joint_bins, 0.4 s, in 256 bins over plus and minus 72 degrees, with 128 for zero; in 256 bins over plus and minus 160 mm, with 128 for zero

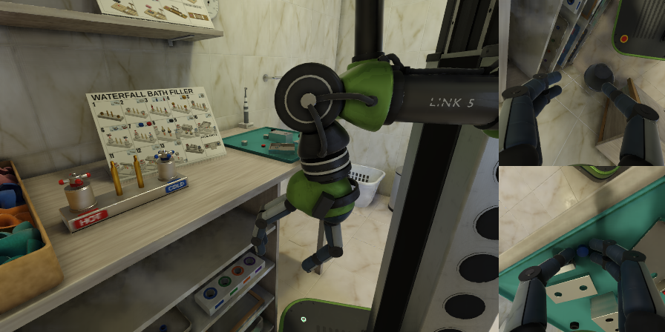R joints 60 -18 115 -39 -92 -98, 156 -491 21, 1 0 -100, 82 58 1, 21, tips 0 -19 144, 12 19 146, -12 19 146. L joints 0 -44 136 0 -110 -1, 209 220 53, 38 0 -93, -93 0 -38, 60, tips 0 39 145, 12 -38 146, -12 -38 146. Torso joints 688. Base. Camera 193 521 314, 21 -91 -36, -98 -22 -2

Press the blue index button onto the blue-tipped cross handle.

128 128 128 128 128 128 39 128 132 128 128 124 128 128 124 128 128 128 128 128 128 128 122 128 128 128 128 128 128 128 128 128 128 128 128 128
